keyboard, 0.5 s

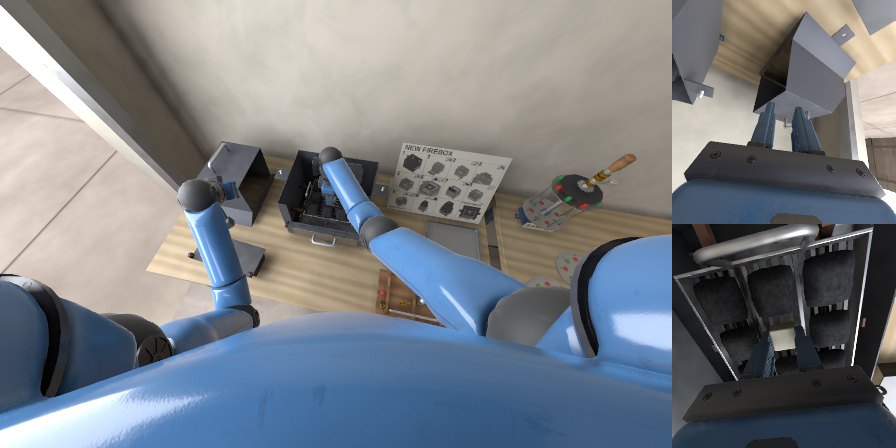R -19 758 529, 0 100 0, -22 0 -98, 31. L -347 589 439, -15 77 62, -97 0 -23, 26. Base. Camera 905, 0 88 48, 100 0 0

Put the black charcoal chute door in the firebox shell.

R> z15
